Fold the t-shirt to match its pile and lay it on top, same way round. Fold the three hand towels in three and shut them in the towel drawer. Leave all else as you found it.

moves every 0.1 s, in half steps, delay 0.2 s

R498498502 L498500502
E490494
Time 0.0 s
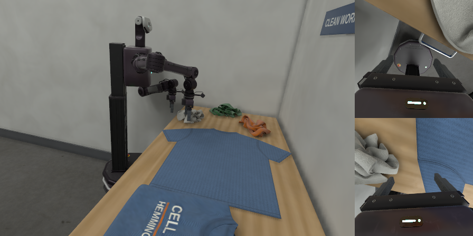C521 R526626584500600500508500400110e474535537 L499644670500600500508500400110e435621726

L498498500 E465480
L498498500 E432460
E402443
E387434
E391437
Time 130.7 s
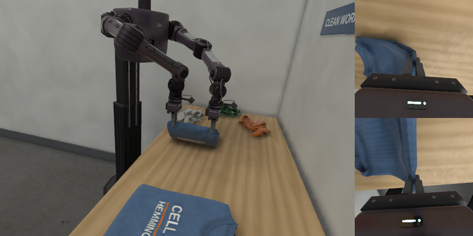C521 R503612515500600500471500404007e454505475 L552612500500600501471501404007e536516567

R498472504e503472503 L497472505e485472492
R499480501e504476504 L497478505e481476490
Re504488504 L498490507e482488492
Le483498493
hold
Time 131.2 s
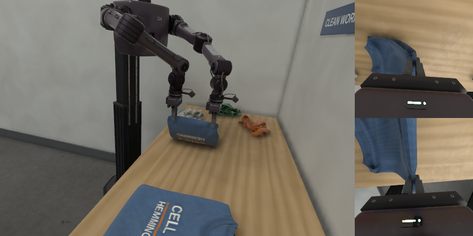C521 R503605515500600500471500404007e454497475 L552605500500600501471501404007e535508567

hold
hold
hold
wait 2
R500486503494500503500 L498486507493498501500
R501472501487498504500 L501472507487498504500
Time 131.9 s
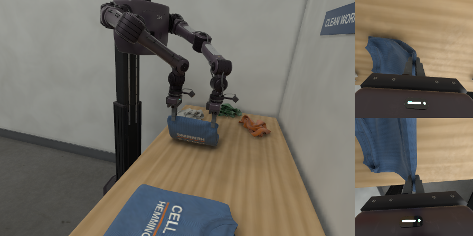C521 R503605515500600500471500404007e454496476 L552605500500600501471501404007e534507566

R504462502483496505500 L507460510483498505500
R505456503480496505500 L505456509480496505500
R503454500478496506500 L505454506478496506500
R502456496478496506500e544466528 L504454504478496506500
R502458496478496506500e550452535 L504456504478496506500
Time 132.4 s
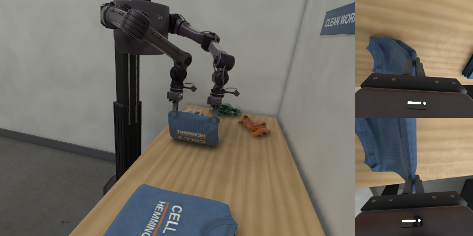C521 R504598515497599488473488404007e460493478 L553598501498599488473488404007e549506580

R502458496478496506500e551448543 L503458503478496506500
R503458495478496506500e547450544 L504460504478496506500e521516554
R503460495478496506500e544450549 L505458506478494506500
R504462496478494506500e540454550 L505460506478494506500
R505460493480492505500e533454549 L505460503480494505500
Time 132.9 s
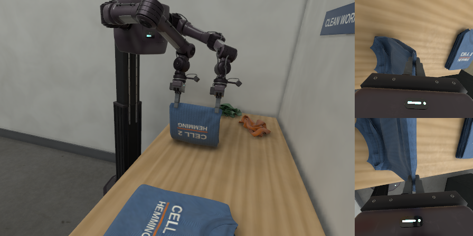C521 R505586513493595468478468408007e472480488 L555586502493595468478467408007e559507597

R503464489481490503500e526454547 L504464504481490503500
R502466487481488503500e523454549 L504466504480488502500
R502466485480486502500e519456548 L504466504480486502500
R501466483480486502500e512470535 L505466506480486502500
R501468480483486502500e507480526 L505466506482486500500
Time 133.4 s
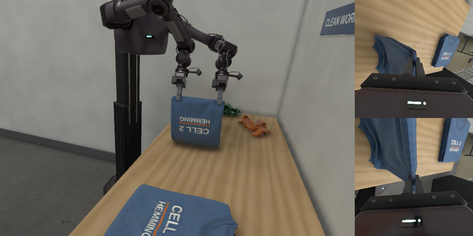C521 R507576511493587451487450414007e481467502 L557576503494587450487450414007e563509612

R503470479483486502500e507474532 L505468506483488502500
R503468476480486502500e509468540 L505468503480488502500
R504468478482486500500e507474534 L505470506480486502500
R504468478482486500500e502482523 L504468507483486502500e492516534
R505470479484486501500e501484516 L505468506484484501500e488526529
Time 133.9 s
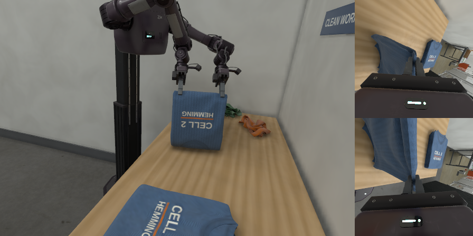C521 R508568505500577436499436423007e483458512 L559568505500576436498436424007e564510624

R508470476487482498500 L505470506486482499500e486528523
R510468472489480497500 L505470506490480498500e486526518
R512468471490480498500 L507470507490480498500e485526513
R513470472490480498500 L507468507490480498500e485524513
R516472473490480498500 L508470509490478498500e485526511
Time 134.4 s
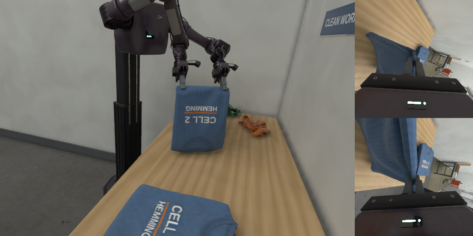C521 R511559499512567427510426433007e482452515 L562559507511567427510426433007e561516633

R517470471490480498500 L508470509489478497500e482528510
R517470471490480498500 L507472510490480498500e481528506
R517472474492478497500e480486478 L505472509492480497500e481528503
R517474477493478498500e476486470 L504474510493478498500e482530498
R518478478497480500500e473482473 L504476510496478501500e479532492
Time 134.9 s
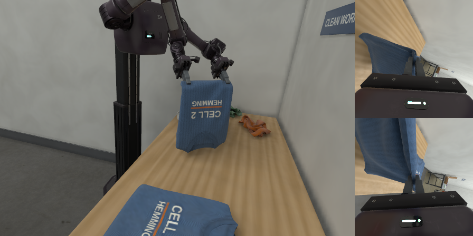C521 R517552491527561425521420443007e478446514 L564552509527560425521420443007e556523637

R520478480499480501500 L502478511500478500500e474538480
R519480483501478501500e456482454 L501480513501478501500e462548470
R521480484504476502500e447492435 L501480516503478503500e454556461
R521482484504478502500e441500432 L501482516504478502500e450552456
R522482486503478503500e441506434 L501482516504478502500e452546452
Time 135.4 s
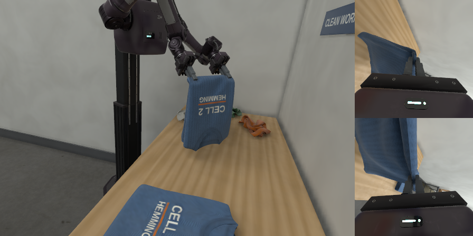C521 R523546485542559431532419450007e469441505 L566545512542559431531419451007e549533634

R523484487503478503500e440512439 L499482517503478503500e449538455
R523484487503480503500e442516444 L498484518503478503500e451530460
R522486491503480503500e448518450 L498486518504480502500e464522465
R517488495501484501500e458518462 L498488515504484502500e479512476
R513492496501488501500e472514474 L498492510501488501500e491504487
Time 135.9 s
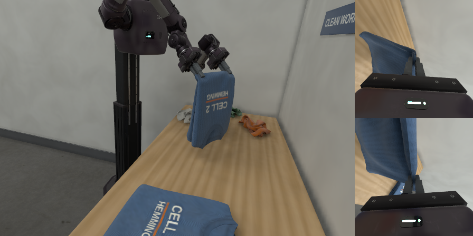C521 R530541481553563443544422455007e453442488 L567541516553562443544422455007e535546623

L498494507e500498494
Le504496496
R498496504
L500500503500498500500
hold
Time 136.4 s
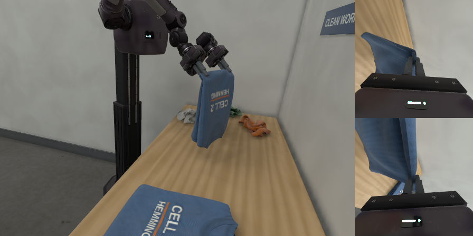C521 R533540479557564449548423458007e447445483 L567540518557564449548423458007e531549620

hold
hold
hold
L497496500
R497498503 L499496499
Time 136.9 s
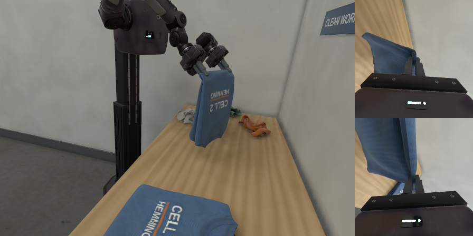C521 R533540479557564449548423458007e447445483 L567540518558564449548423458007e531548620

hold
hold
hold
hold
hold
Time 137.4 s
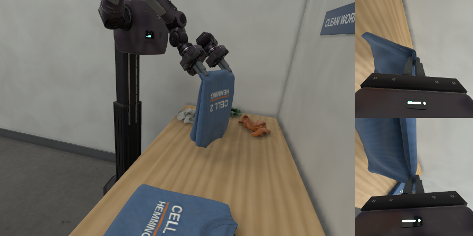C521 R533540479557564449548423458007e446445483 L567540518558564449548423458007e531548619

hold
hold
hold
B500498501
B501494502
B502489504
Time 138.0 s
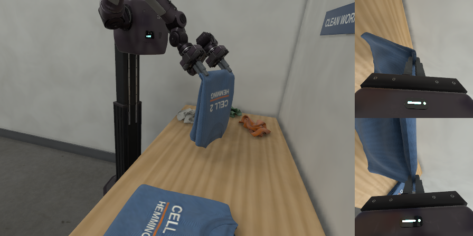C521 R533540479557564449548423458007e446445483 L567540518558564449548423458007e531548619

B502483505
R493500495 B503478507
B504474508
B505470510
B505466511
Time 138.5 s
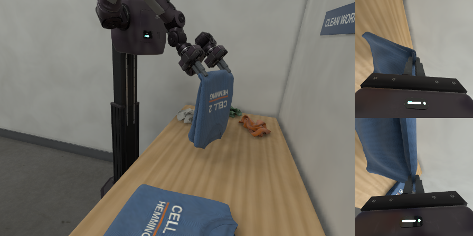C521 R531540475558564450549423459007e444445477 L565540514558564450549423459007e527548614

B505462513
B506458514
L494498499 B507455515
B508451516
B508448517
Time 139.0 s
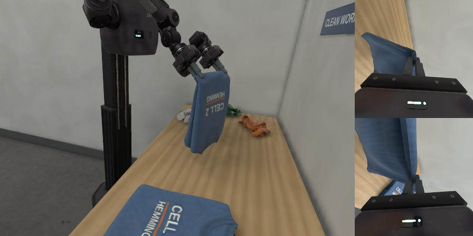C521 R526540463560564452551423461007e439445460 L557540503561564453551423461007e515548602

B509445518
B509443518
B509440519
B509439520
B510437521
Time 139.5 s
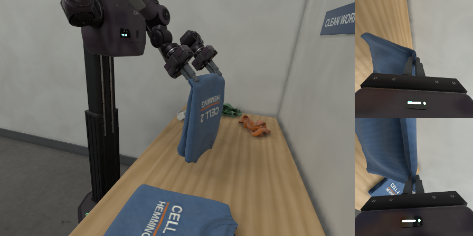C521 R519540443563564456553423464007e432445435 L548540485564564457553423465007e499548581

B510436521
B511435521
B511435521
B510435522
B510435522
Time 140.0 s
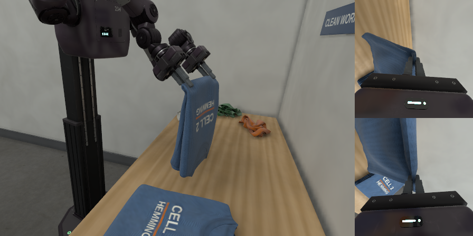C521 R512540419566564462556423469007e427445404 L537540464567564462556423469007e482548555

B510436521
B510436520
B510438520
B510440520
B509442519
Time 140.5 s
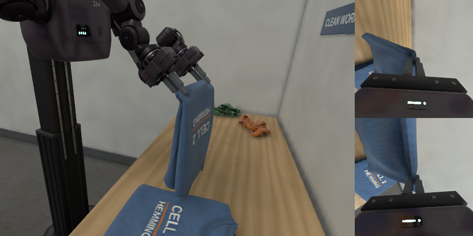C521 R507540394569564467558423473007e423445372 L529540441570564468558423474007e466548527

B508444518
B508447518
B508450517
B507453515
B507457514
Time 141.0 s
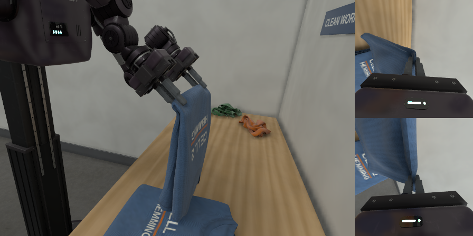C521 R505540371572564473560423478007e423445344 L523540419572564473560423478007e453548502

B506461513
B505465512
B505468510
B504473509
B503478507
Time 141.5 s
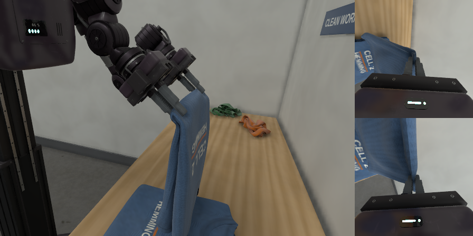C521 R504540355573564477561423481007e424445323 L520540404573564477561423481007e446548483

B503482506
B502487504
B501492503
hold
hold
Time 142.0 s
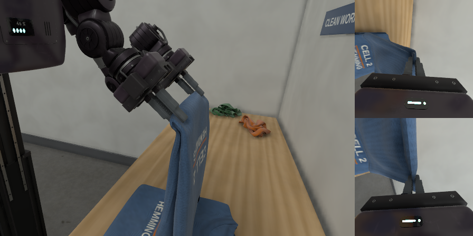C521 R504540347574564478562423483007e425445313 L518540396574564479562423483007e443548473

hold
hold
hold
hold
hold
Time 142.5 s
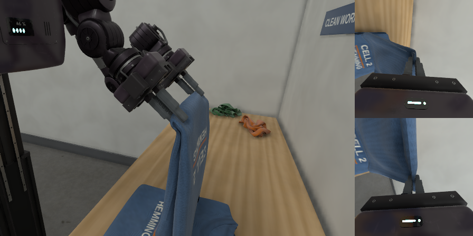C521 R504540347574564478562423483007e425445312 L518540396574564479562423483007e442548472

hold
hold
hold
hold
hold
